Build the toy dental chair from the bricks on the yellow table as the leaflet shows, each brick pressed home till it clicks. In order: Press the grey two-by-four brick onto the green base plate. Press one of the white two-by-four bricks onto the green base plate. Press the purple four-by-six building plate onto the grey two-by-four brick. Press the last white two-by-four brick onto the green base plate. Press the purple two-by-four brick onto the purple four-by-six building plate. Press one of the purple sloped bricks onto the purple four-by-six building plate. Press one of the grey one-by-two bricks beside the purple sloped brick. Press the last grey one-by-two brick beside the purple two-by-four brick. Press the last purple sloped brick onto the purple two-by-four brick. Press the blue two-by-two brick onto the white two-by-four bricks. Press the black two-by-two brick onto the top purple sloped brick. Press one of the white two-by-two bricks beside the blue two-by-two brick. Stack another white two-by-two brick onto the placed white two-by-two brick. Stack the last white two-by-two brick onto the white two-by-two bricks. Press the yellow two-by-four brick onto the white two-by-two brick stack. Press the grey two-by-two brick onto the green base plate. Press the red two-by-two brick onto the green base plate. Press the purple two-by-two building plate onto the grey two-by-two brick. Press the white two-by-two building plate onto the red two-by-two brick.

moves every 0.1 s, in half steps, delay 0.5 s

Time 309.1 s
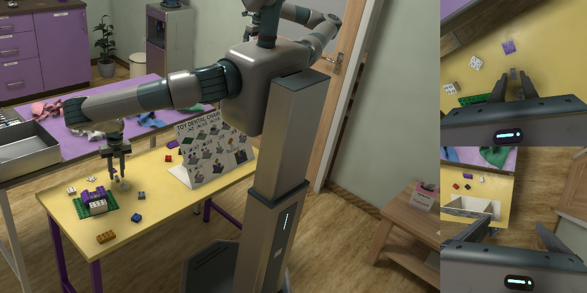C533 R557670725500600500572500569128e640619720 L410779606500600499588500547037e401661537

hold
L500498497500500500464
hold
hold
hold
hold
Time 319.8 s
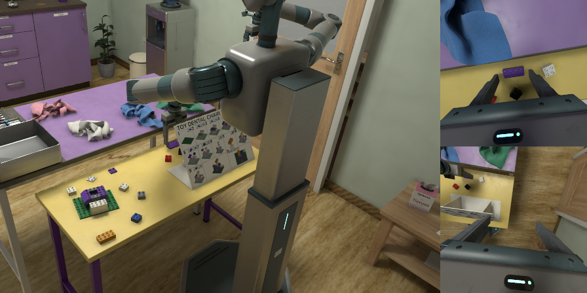C533 R557670725500600500572500569128e640619720 L465775686500600500573500568084e436673613

L500522500500498500500
L501528499
L501526499
L500516497
hold
hold
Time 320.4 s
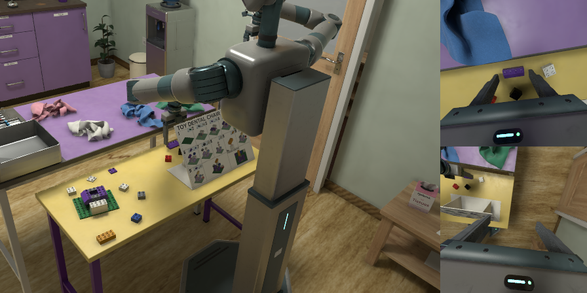C533 R557670725500600500572500569128e640619720 L465776686500600500573500568084e436674613

hold
hold
hold
L500498497
L499498496
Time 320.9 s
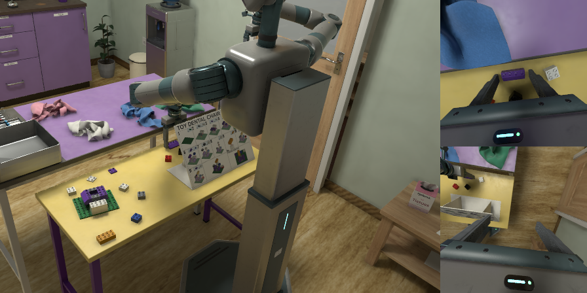C533 R557670725500600500572500569128e640619720 L465781686500600500573500569084e438677613

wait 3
L500498497500500500460
L500498497500500500460
L500498497500500500460
L500498497500500500490
L500496497500500500490
L499484496500502500490
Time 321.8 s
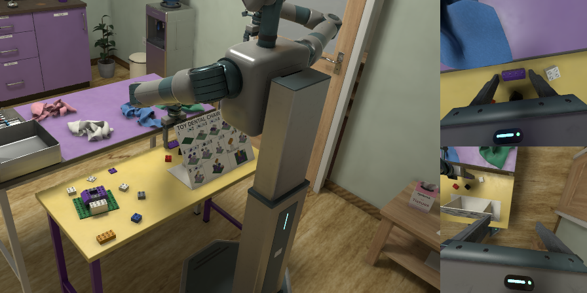C533 R557670725500600500572500569128e640619720 L465781686500600500573500569084e438677613

L496470490500504500500
L483460469501514499500
L471456443501524499500e437466459
L454456412500538500500e419458436
L443456390500546500500e410454420
L436462377499552499500e411454405
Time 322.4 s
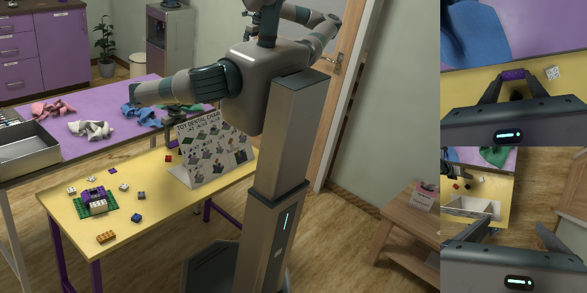C533 R557670725500600500572500569128e640619720 L464780686500600499573500568063e438677613

L434466371499556499500
L433474370497558500500
L433480370497558500500
L431484368497558500500e440458390
L431486368499558499500e446456388
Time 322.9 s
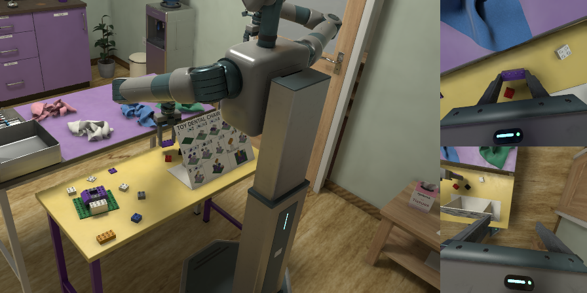C533 R557670725500600500572500569128e640619720 L456771671499600501586500550063e424669603

L433488367499558499500e453456387
L431486368499556499500e459454381
L431486368500556500500e467456382
L433486370500558500500
L434488369499558501500
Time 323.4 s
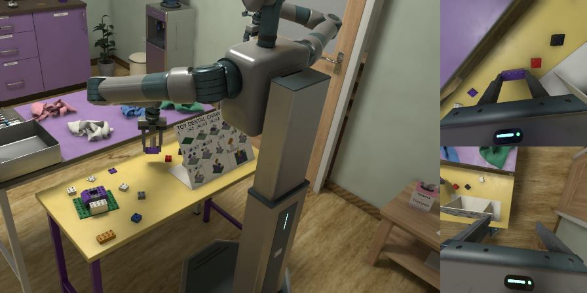C533 R557670725500600500572500569128e640619720 L442766644500600500599500510063e408660580

L433486370499558501500
L431488368499558501500
L431488371500558500500
L433490370499556499500e514474368
L434492371500556500500
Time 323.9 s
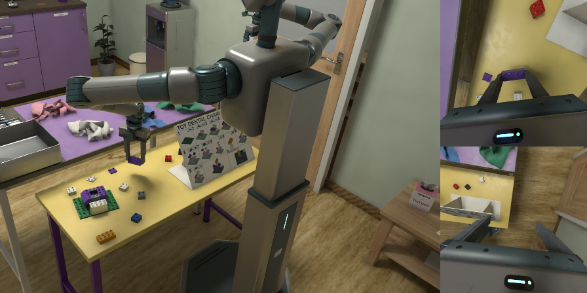C533 R557670725500600500572500569128e640619720 L427764617500600501595500468063e399651554

L438506382500552500500e525492387
L445520396500546500500e525504411
L459526421499534501500
L472520447499524501500
L486512472
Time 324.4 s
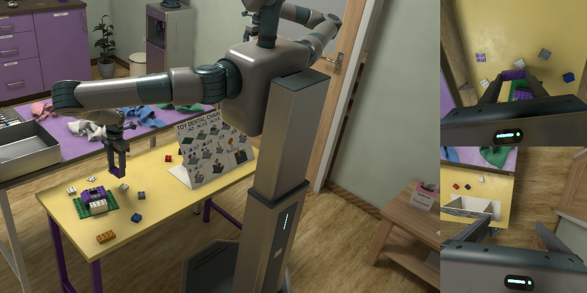C533 R557670725500600500572500569128e640619720 L412762590500600500574500432063e398643526

hold
hold
hold
hold
L501498499
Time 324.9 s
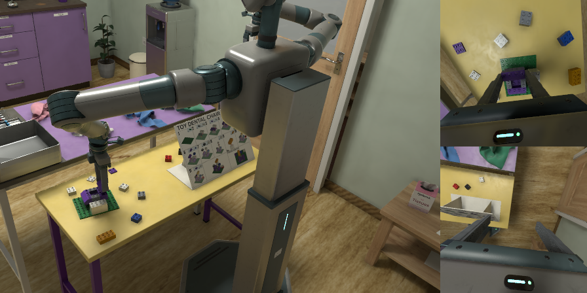C533 R557669724500600500572500569128e640619720 L402765572500600500552500415063e403642508

hold
L503498500
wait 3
L501510499500502500500
L499518499
L499512496
L499498496501502501500
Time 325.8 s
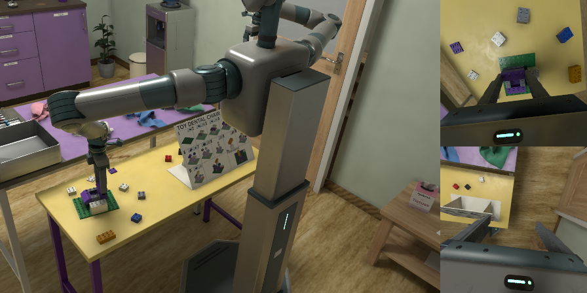C533 R557670724500600500572500569128e640619720 L402766572500600500551500414063e403643507

L500500494
L503502497
L503500503
L500500506
L499500501
L498500494
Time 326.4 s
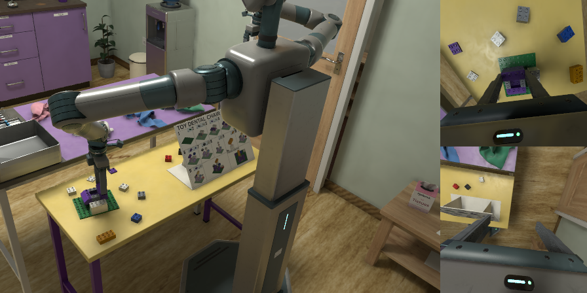C533 R557670725500600500572500569128e640619720 L402767571500600500550500414063e403643508

L503500495
L509498498
L505500503
L498502504
L497510503
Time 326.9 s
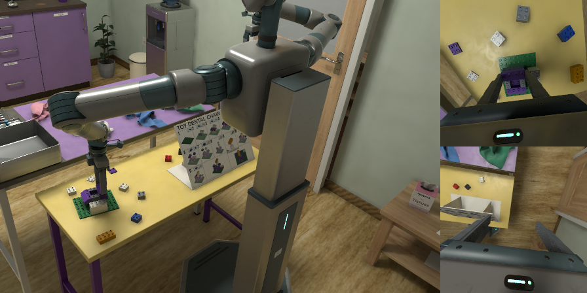C533 R557670724500600500572500569128e640619720 L402767572500600500550500413063e403643508

L499518499
L500526497
L500534497
L500532497
L500528497
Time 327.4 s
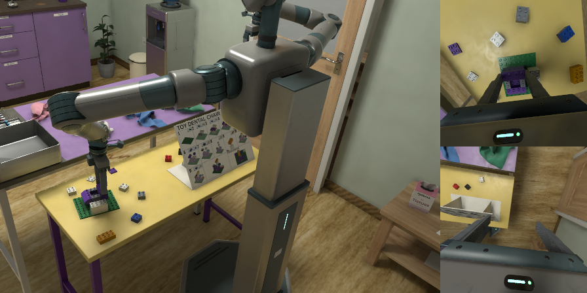C533 R557669724500600500572500569128e640619720 L402767571500600500550500413063e403643508

L500516497
L499504496
L500502497
hold
hold
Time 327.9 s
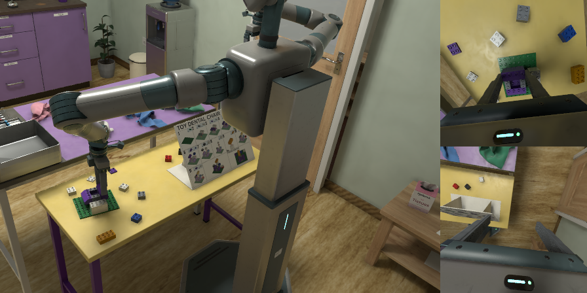C533 R558670724500600500572500569128e640619720 L402768572499600500550500413063e403644509

hold
hold
hold
L500502497501500499510
hold
